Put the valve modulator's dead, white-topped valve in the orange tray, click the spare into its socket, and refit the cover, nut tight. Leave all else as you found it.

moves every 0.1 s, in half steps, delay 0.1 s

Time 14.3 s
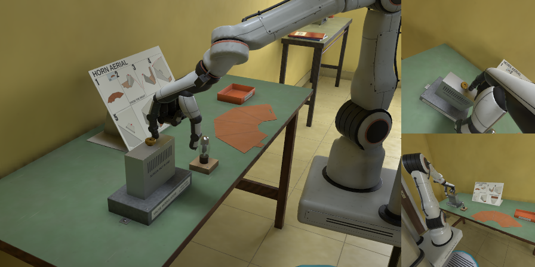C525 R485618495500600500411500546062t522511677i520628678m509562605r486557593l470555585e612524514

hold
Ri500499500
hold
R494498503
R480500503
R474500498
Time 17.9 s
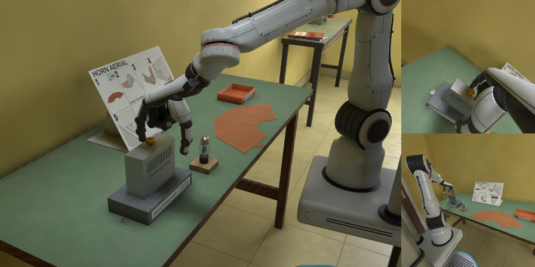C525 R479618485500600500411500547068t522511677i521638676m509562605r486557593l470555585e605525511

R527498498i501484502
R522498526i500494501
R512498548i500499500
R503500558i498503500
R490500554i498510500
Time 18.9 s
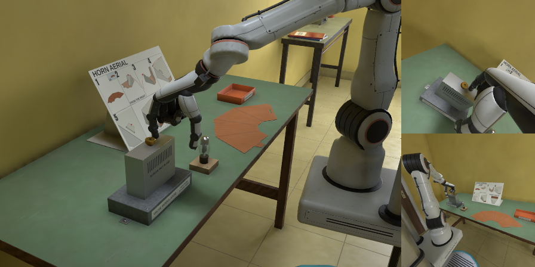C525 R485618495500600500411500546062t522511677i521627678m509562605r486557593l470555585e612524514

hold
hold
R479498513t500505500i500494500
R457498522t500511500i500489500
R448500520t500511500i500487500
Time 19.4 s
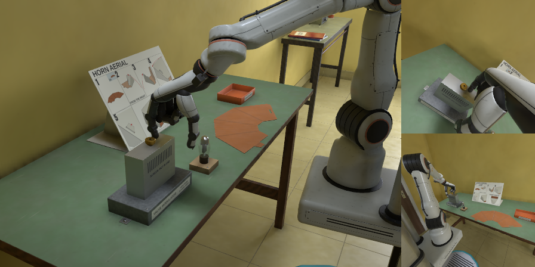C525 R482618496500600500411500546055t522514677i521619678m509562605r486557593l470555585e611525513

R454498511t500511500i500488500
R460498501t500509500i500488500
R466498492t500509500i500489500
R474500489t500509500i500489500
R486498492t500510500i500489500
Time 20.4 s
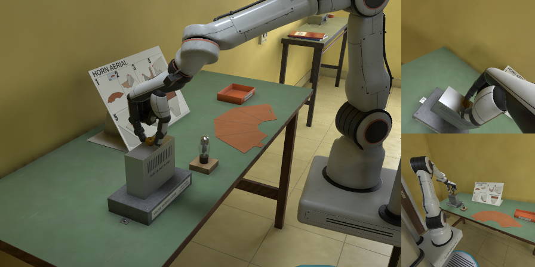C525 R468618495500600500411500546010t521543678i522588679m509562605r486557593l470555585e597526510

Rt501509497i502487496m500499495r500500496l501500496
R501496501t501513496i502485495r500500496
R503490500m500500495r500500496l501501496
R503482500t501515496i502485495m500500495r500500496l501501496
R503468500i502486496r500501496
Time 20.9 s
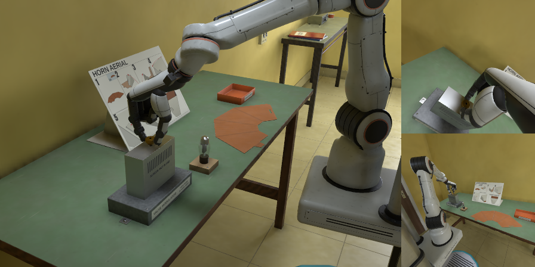C525 R468618495500600500411500546009t521543676i522586678m509562599r486557588l470556580e597526510

R501460499t502514497m500500496r500501496l500501497
R493456485m500500496r500501496l500501497
R482464466
R468478438m500500496r500501497l500501497
R459494419
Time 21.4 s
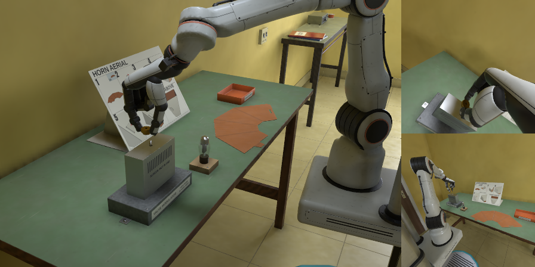C525 R465608490500600500411500546009t521543676i522586678m509562593r486558583l470558575e597527509

R453502410m500501497r499502498l500501498
R453504413
R453508413m500502498r499502499l500501499
R456518416
R463540426
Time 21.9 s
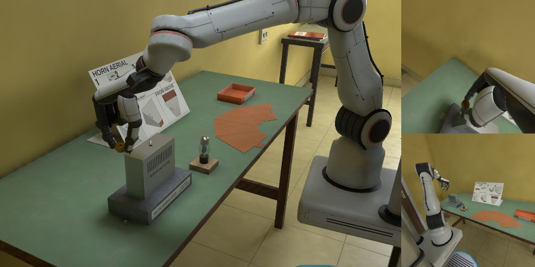C525 R452610466501600501411500546010t521543676i522586678m509564589r486560580l469559572e580533499

R470564441
R482584466
R493596485
R500598497
R503600503
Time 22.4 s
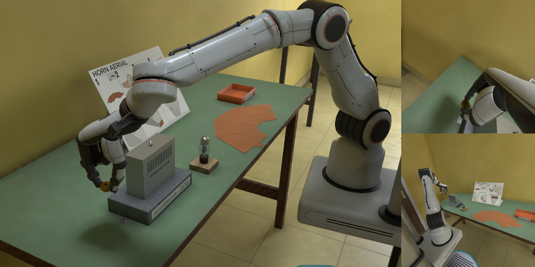C525 R447631454501600501411501546011t521543676i522586678m509564589r485560580l469560572e568542490

R503598503
R503594503
R503576503
R504554504
R504532504
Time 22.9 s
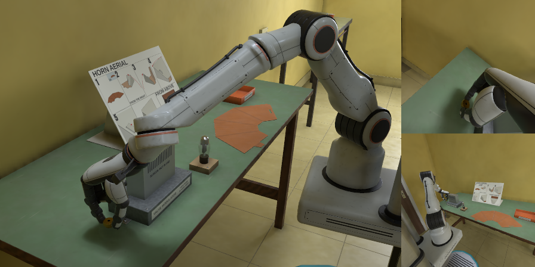C525 R446655454501600500411500546011t521543676i522586678m509564589r485560580l469560572e563547487

R503520503
R501514501
R503512500
R503506500
hold
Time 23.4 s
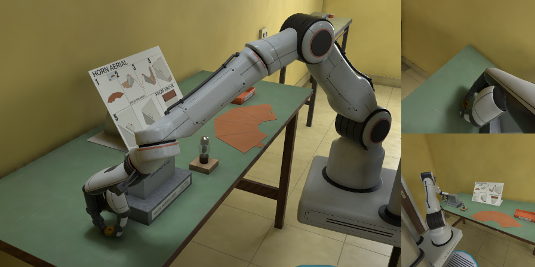C525 R447661454500600500411500546011t521543676i522586678m509564589r485560580l469560572e561549486

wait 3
R503504503
R503508503
R501498501
hold
hold
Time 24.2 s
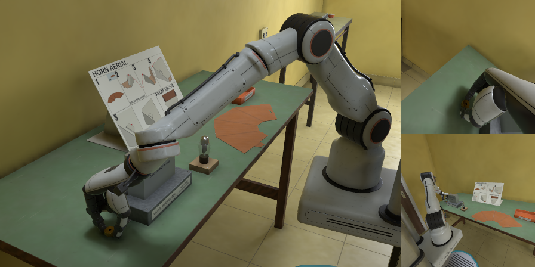C525 R446661454500600500411500546011t521543676i522586678m509564589r485560580l469560572e561549486

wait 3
R504496501t501510497i501490497r500501499
Rt500503499i500497499r500500499
R501494501t500499500i500501500r500499500
Rt500499500i500501500r500500501
R501494501t500498500i500502500
R503492500t500498500i500502500
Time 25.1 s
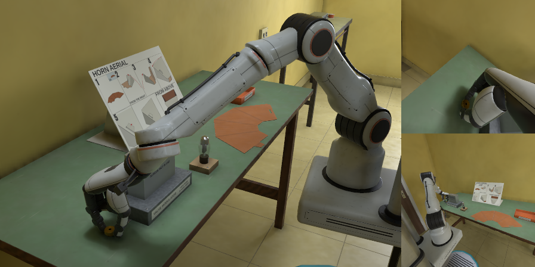C525 R447660454500600500411500546013t521541677i522588678m509564589r486560580l469560572e561549486

R503482500t500494500i499507500m500500503r500499502l500499502
R503468503t500490500i499512500m500498507r500498506l501498505
R503444503t500486500i499516500m500495508r500498505l502496506
R501420501t500484500i500517500m500500507r500496506l501498507
R503402500t500483500i500517500m499500509r500497505
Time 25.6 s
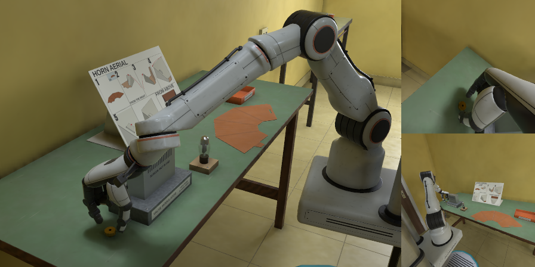C525 R447654454500600500411500546029t521530677i521601678m509562595r486558585l469557577e563547488

R503396500i500512500r500498504l500501504
R501396501i500507500m500500505r500500503l501500502
R503396503r500501502l501500502
R509398514r500501502
R516404527r500501502l500499502
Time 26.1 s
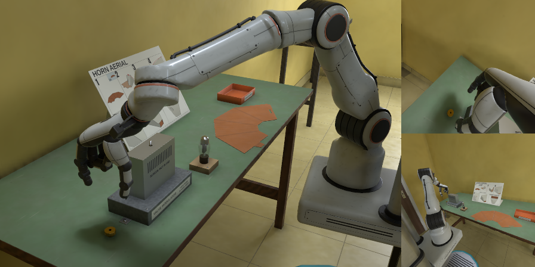C525 R447627454500600500411500546055t521513677i521619678m509562605r486556592l470556583e569541491

R528422549
R540444568r500501501
R547470584
R550488589
R551498591
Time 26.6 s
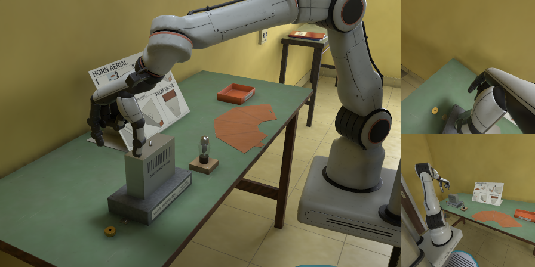C525 R454609469499600500411500546056t521513677i521619678m509562605r486557594l470555585e581533500

R550498589
R550506589
R544518581
R531542554
R513562521
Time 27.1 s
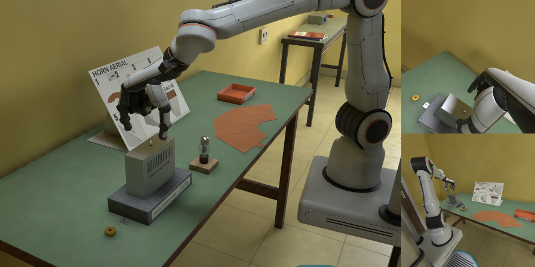C525 R467611493499600499411500546056t521513677i521619678m509562605r486557594l470555585e597526510

R504562504
R501546501
R501530501
R503520500
hold
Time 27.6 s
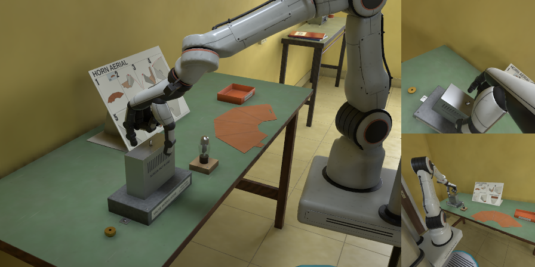C525 R468624495500600500411500546056t521513677i521619678m509562605r486557594l470555585e595527510

R501500501
hold
hold
Rt500503500i500498500
Rt500509500i500492500
Rt500512500i500489500
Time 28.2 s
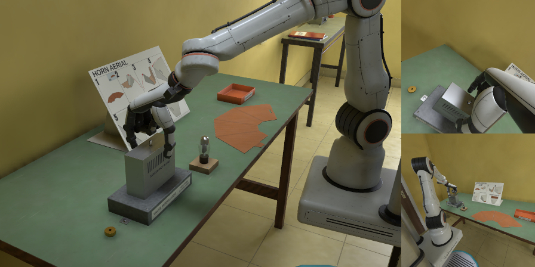C525 R468626495500600500411500546051t521517677i521616678m509562605r486557594l470555585e595527510

Rt500511500i500488500
Rt500510500i500488500
Rt500509500i500494500
Rt500497500i500494500
Rt501506499i501490498m500500499r500500499l501500498
Rt501516497i502481496m500500495r500500496l501500496
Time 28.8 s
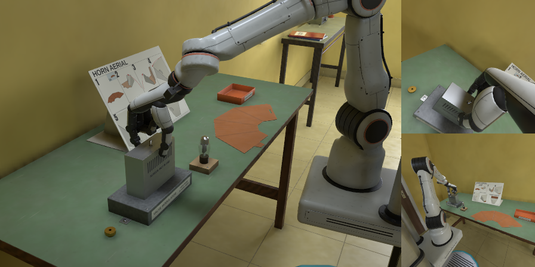C525 R468626495500600500411500546034t521528677i521603679m509562605r486557594l470555585e595527510

Rt502526495i503476494r500500496
R504496501m500500495r500500496l501501496
R503490503t502527494i503475493m500500496r500500496l501501496
R503480503m500500496r500500496
R503470503m500500496r500501496l500501497
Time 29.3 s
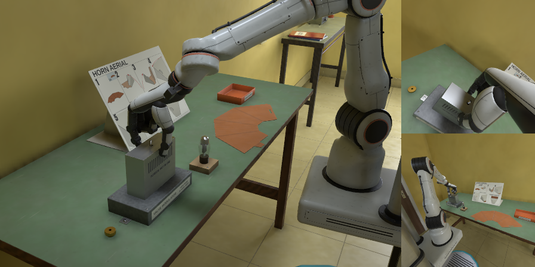C525 R468625495500600500411500546032t521528677i521600678m509562598r486557588l470556579e595527510

R503464503m500500496r499501496l500501497
R501454501m500500496r499501496l500501497
R501442501m500500496r499501496l500501497
R503424500
R504412501m500502498r500502498l500501498
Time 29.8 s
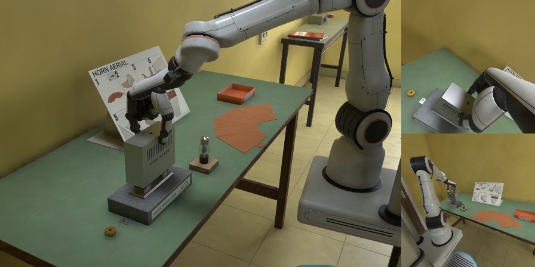C525 R468615495500600500411500546031t521528676i521600678m509562592r486558582l469558574e598526510

R501406501
R500404503
R494402506m500500499r499502499l500501500
R482408513
R454440528
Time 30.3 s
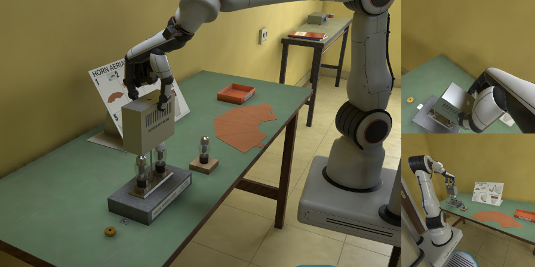C525 R468591496500600500411500546032t521528676i521600678m509564589r486560580l469559572e601526511

R426478543
R413506550
R415520549
R436548538
R458574526
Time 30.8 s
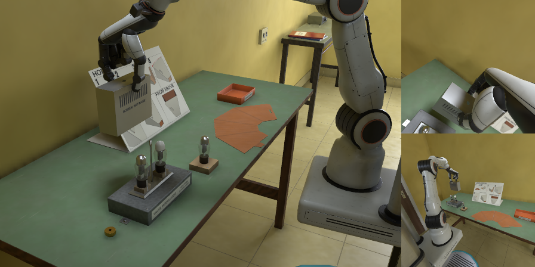C525 R449585505501600500411501546032t521528676i521600678m509564589r485561579l468560572e583531510

R482592513
R496598504
R503600500
R504602498
R504600498
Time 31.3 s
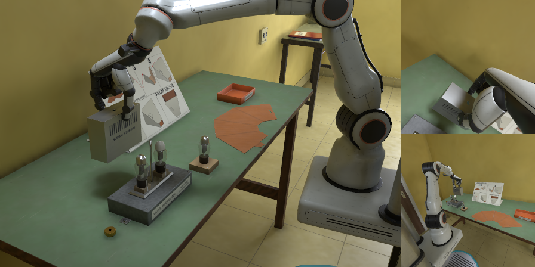C525 R442609509501600500411501546032t521528676i521600678m509564589r485561579l468560572e577533510

R504596498
R503576500
R504554501
R504530501
R504518501
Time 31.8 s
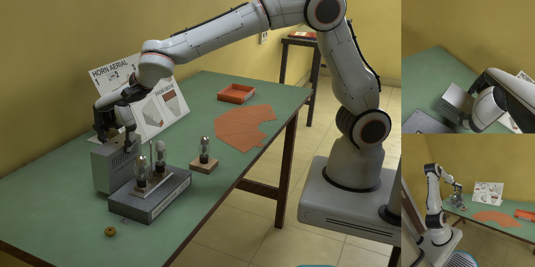C525 R442632509500600500411500546032t521528676i521600678m509564589r485561579l468560572e573535510

R503510500
R503510500t501526495i504475494
R503510500
R503508500
hold
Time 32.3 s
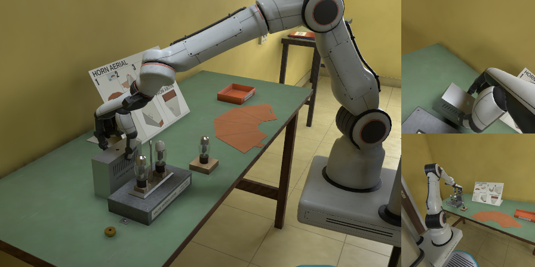C525 R443637509500600500411500546032t521528677i522600678m509564589r485561579l468560572e571536510

hold
Rt501513498i501487498
Rt501500500i500499500
Rt500499500i500501500
R504498501t500498500i500501500
R504496501t500498500i500501500
R503494503t500498500i500502500
R501488501t500494500i500509500m500499506r500498505l501497503
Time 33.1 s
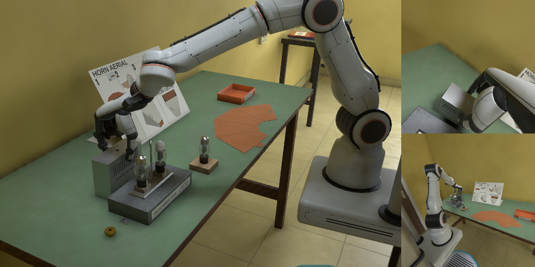C525 R443637509500600500411500546037t520526677i522604679m509564589r485561579l468560572e571536510

R503480500t501496500m500499508l500498504
R503464500i500505500m500499508r501496506l501497507
R503448503m500500509r500499507l501499504
R503422503m499500508r500499506
R507404501m499500506r500501505l501500502
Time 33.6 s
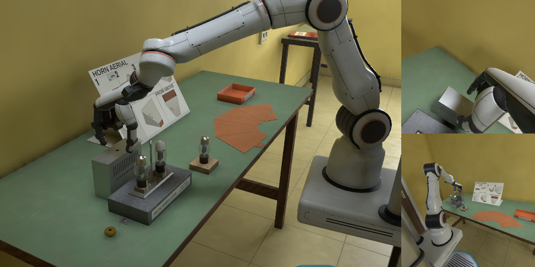C525 R443628509500600500411500546044t521522677i522612679m509562601r486557589l469556579e574535510

R530404498r500500503l501500502
R556422493r500500503l500500502
R583450491l500500502
R602482489l500500502
R607506489l501500502
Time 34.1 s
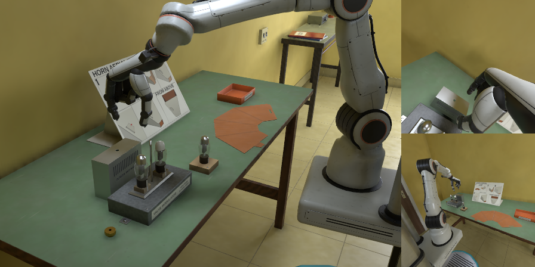C525 R456609507499600500411499546044t521521677i522612679m508562605r486557594l469556582e588529511

R602520489
R568548493l501499501
R530572498
R508576500
R504560501
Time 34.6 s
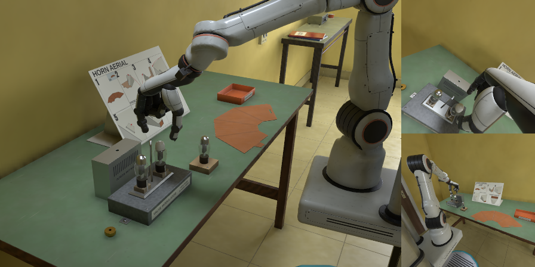C525 R473620505499600500411499546044t521521677i522612679m508562605r486557594l470555584e604525513

R501542501
R501530501
R503516500
hold
hold
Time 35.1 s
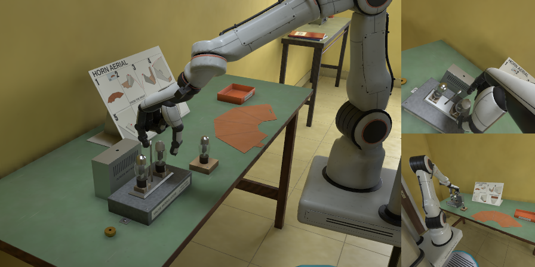C525 R473629505500600500411500546044t521521677i522612679m508562605r486557594l470555584e600526512

hold
Rt500503500i500496500
Rt500509500i500491500
Rt500513500i500487500
Rt500512500i500486500
Rt500511500i500486500
